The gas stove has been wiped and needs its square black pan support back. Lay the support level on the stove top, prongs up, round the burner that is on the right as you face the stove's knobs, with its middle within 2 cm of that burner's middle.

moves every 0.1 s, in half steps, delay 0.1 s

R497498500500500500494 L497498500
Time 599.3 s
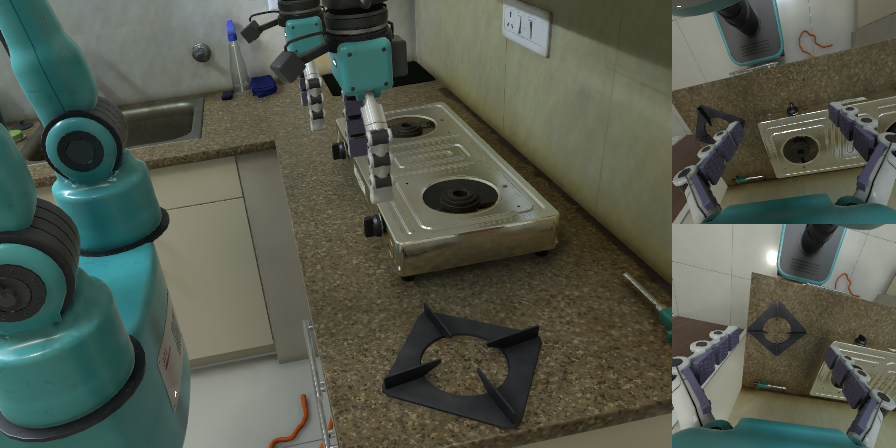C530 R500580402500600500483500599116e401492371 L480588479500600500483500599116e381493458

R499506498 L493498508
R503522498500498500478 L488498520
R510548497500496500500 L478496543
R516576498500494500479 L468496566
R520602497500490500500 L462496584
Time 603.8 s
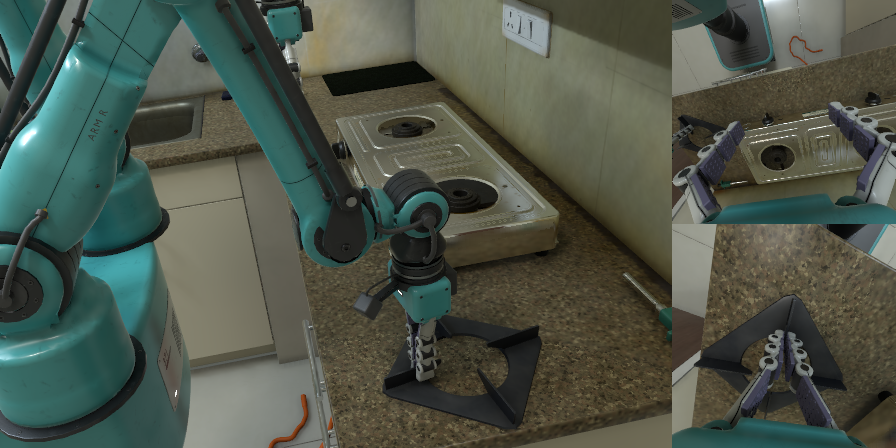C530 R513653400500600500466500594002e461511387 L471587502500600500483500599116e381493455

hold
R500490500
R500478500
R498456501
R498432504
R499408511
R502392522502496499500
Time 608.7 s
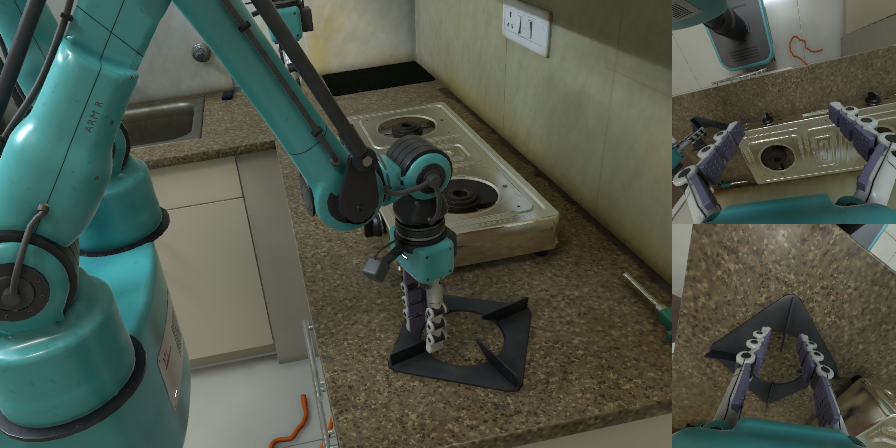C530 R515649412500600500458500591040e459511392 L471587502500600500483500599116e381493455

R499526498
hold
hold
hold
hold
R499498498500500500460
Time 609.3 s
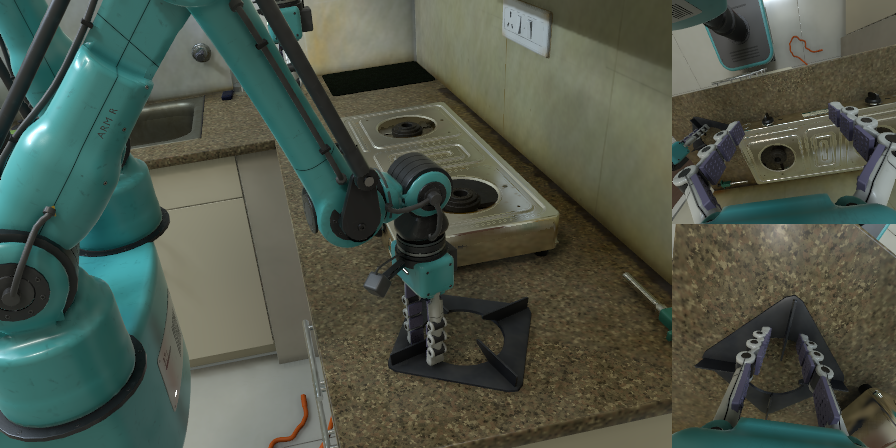C530 R515653412500600500458500591040e462513393 L471587502500600500483500599116e381493455

hold
hold
hold
hold
hold
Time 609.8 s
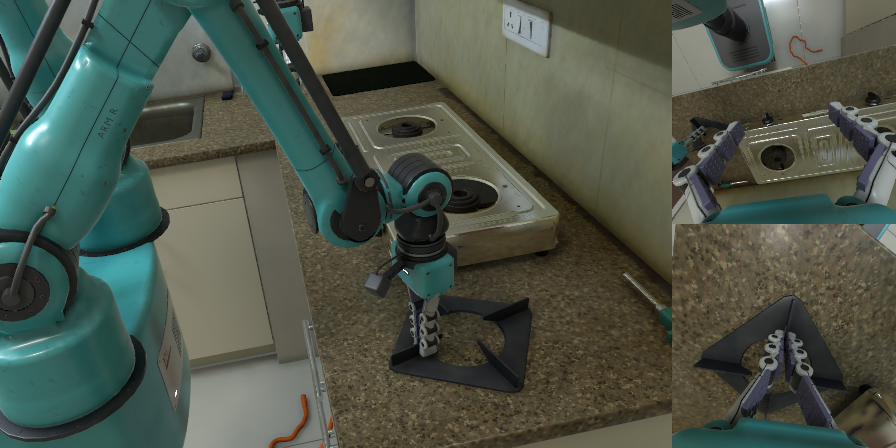C530 R515653412500600500458500591002e462513393 L471587502500600500483500599116e381493455

R497490500
R497478500
R497460500
R499438498
R499414498
R499396498
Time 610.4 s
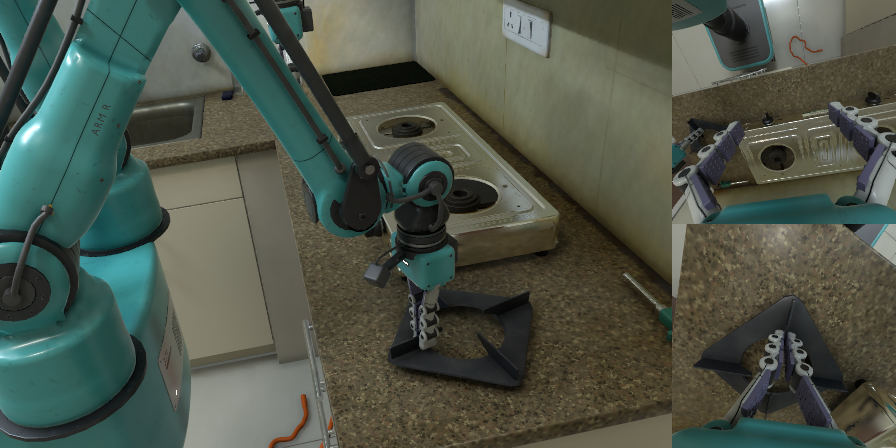C530 R515647412499600500458500591002e456508391 L471588502500600500483500599116e381493455

R497390500
R497396500
R497412500
R499432498
R499454498
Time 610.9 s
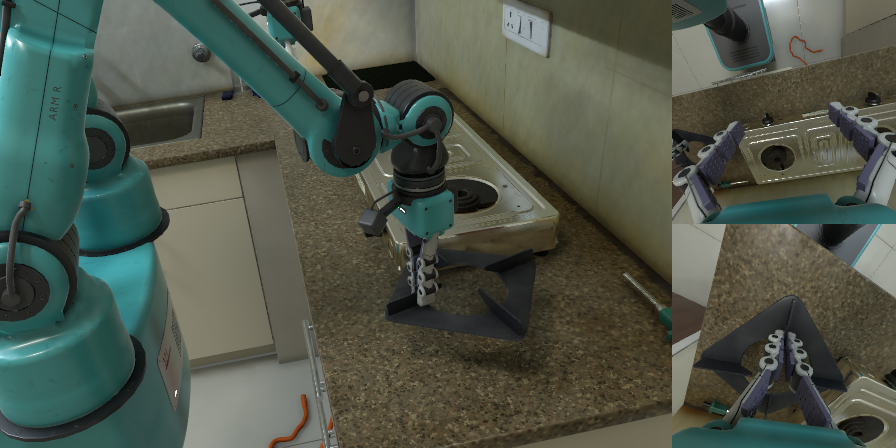C530 R515627412500600500458500591002e441499385 L471587502500600500483500599116e381493455

hold
hold
hold
hold
R500496513502496499500
R506494531502492499500
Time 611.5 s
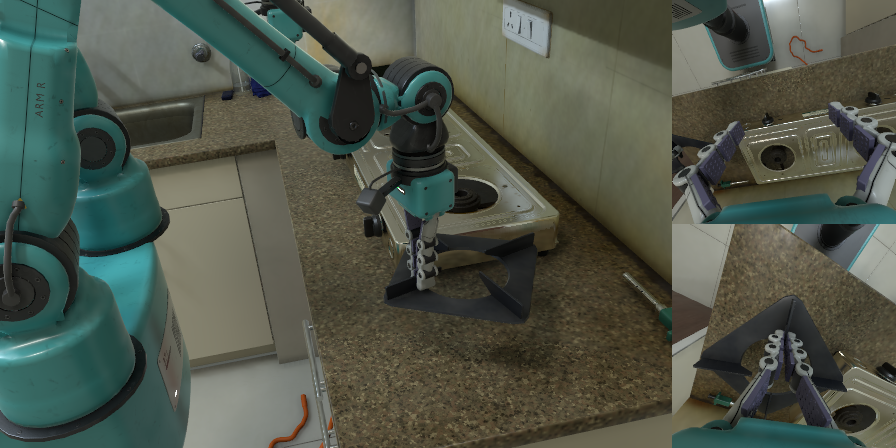C530 R515623412500600500458500591002e439498385 L471587502500600500483500599116e381493455

R514494560502486499500
R521494585500482497500
R526494610500476497500
R530494624502472499500
R530494632502470499500
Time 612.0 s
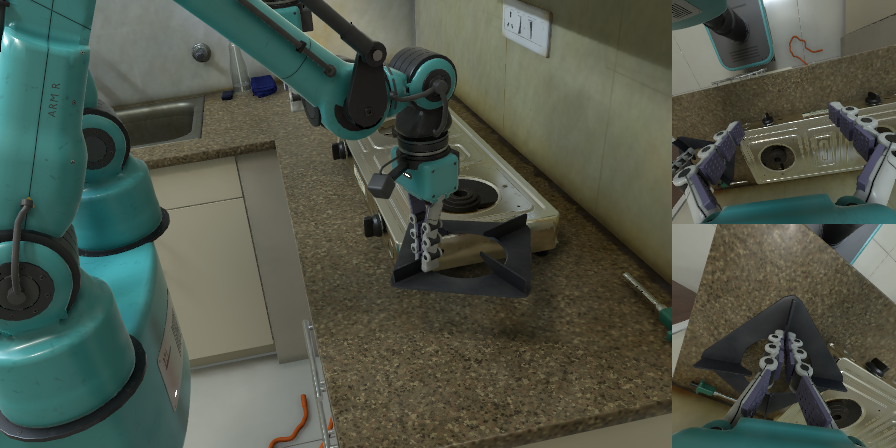C530 R519623427500600500447500585002e444502392 L471587502500600500483500599116e381493455

R533494635502470499500
R533492635502470499500
R531492636502470499500
R531492636503470498500
R532494633503470498500
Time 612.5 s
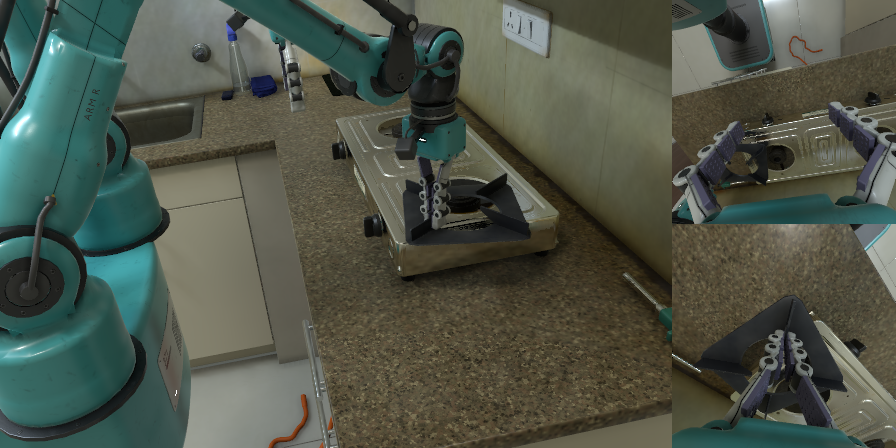C530 R526622455499600499430500572002e452510405 L471587502500600500483500599116e381493454

R530504624503472498500
R526516607503474498500
R518532575
R511540543
R504538518
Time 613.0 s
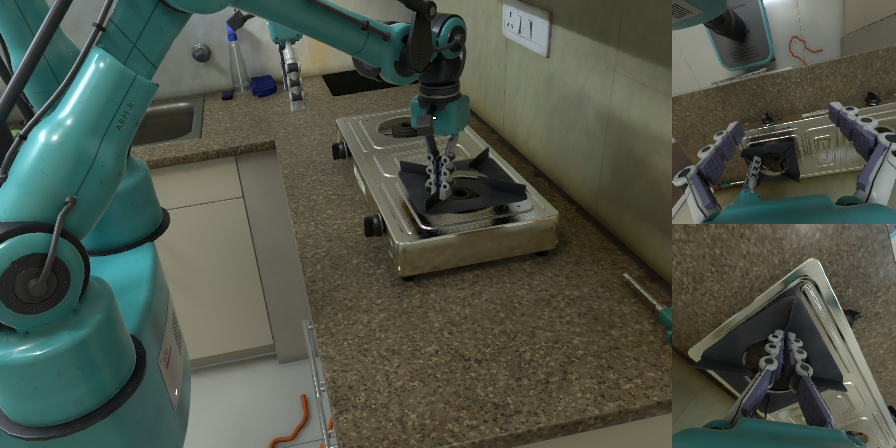C530 R532626478500600499419500559002e458521416 L471588503500600500483500599116e381493454

R501530504502498499500
R499516498
hold
hold
hold
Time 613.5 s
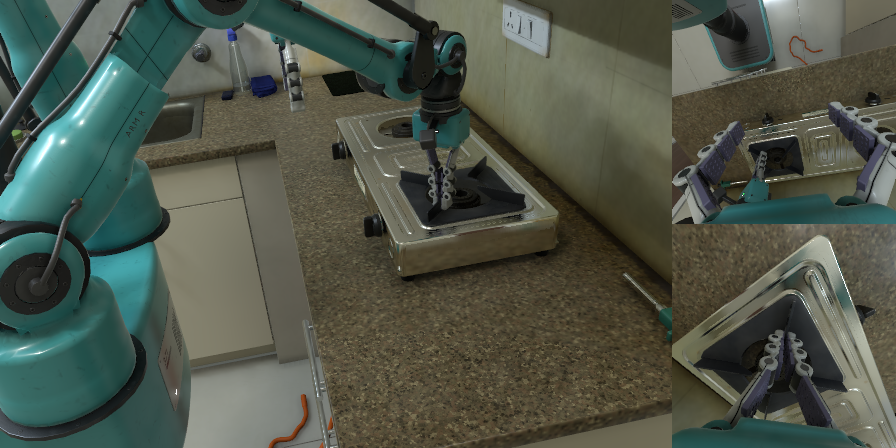C530 R532631479500600500418500558002e459523417 L471588502500600500483500599116e381493454

R498500497501500502519
hold
hold
R499498498
hold
hold
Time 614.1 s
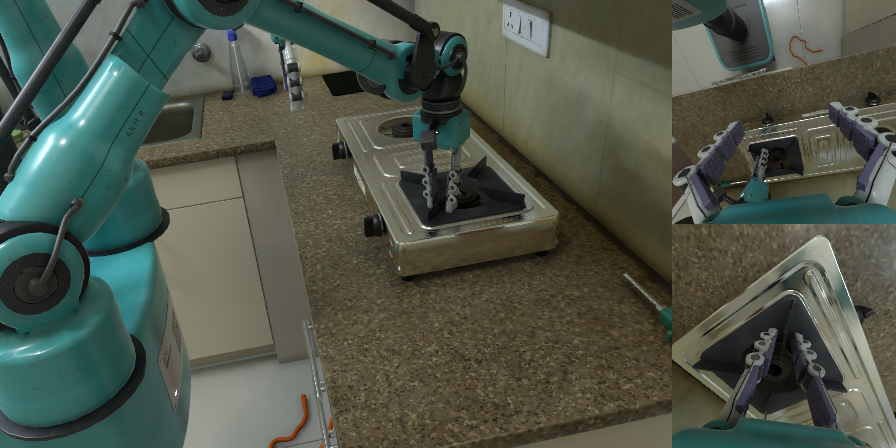C530 R532631479500600500418500558025e460524417 L471588502500600500483500599116e381493454

R500488497500500500506
R500474497
R495448494500500500515
R484422487
R464412470500500500515
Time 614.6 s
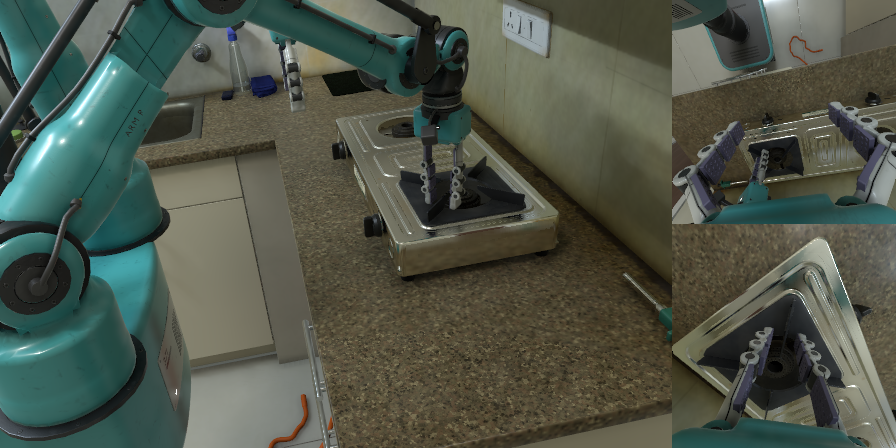C530 R532627479499600500418500558047e458521415 L471588503500600500483500599116e381493454

R437422446
R416440426500500500510
R407456418
R415468425500500500503
R433476441
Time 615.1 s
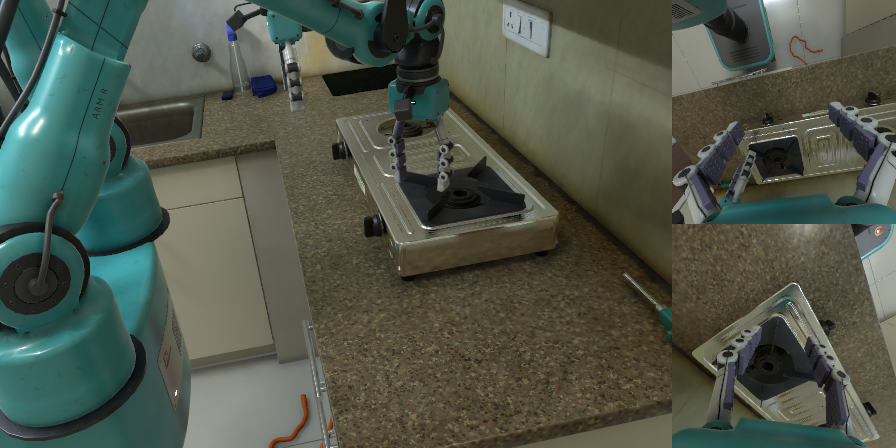C530 R518613467500600500418500558069e444506404 L471587502500600500483500599116e381493455

R455484462
R475490479
hold
hold
hold
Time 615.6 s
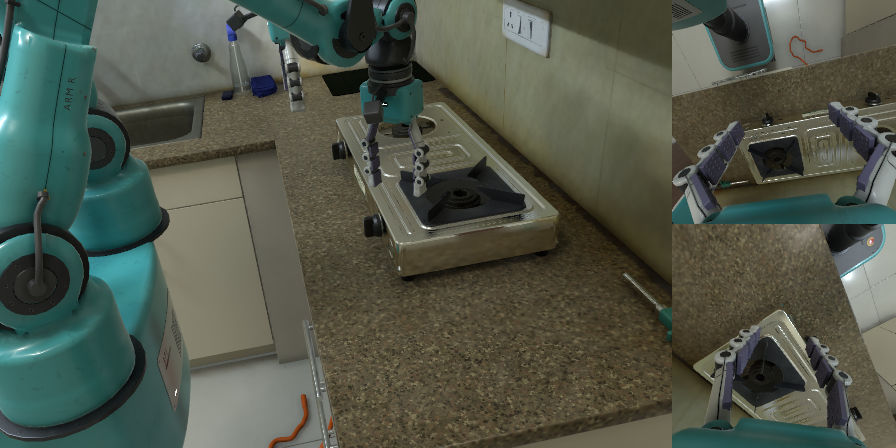C530 R511611461500600500418500558070e440502400 L471588502500600500483500599116e381493455

hold
hold
hold
R498498497
hold
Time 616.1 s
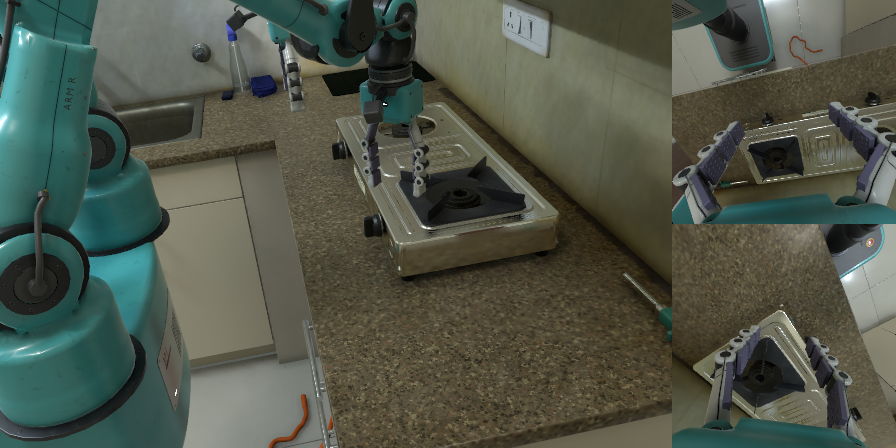C530 R511611461500600500418500558070e440502400 L471588502500600500483500599116e381493455

hold
hold
hold
hold
hold
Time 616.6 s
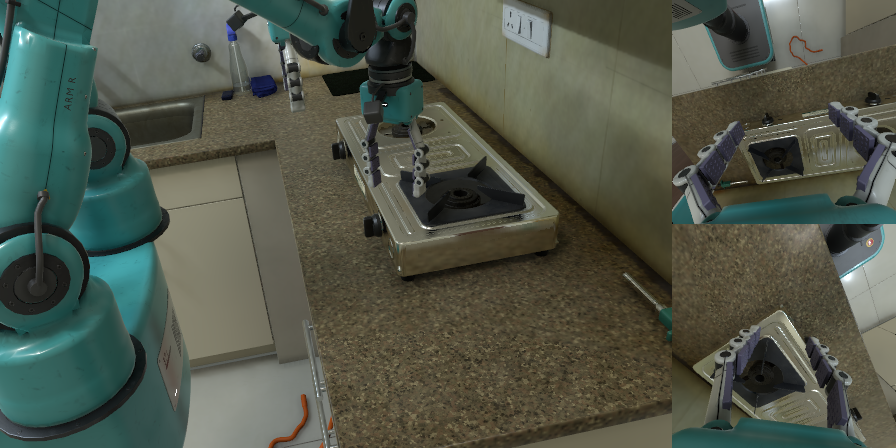C530 R511611461500600500418500558070e440502400 L471588502500600500483500599116e381493455

done
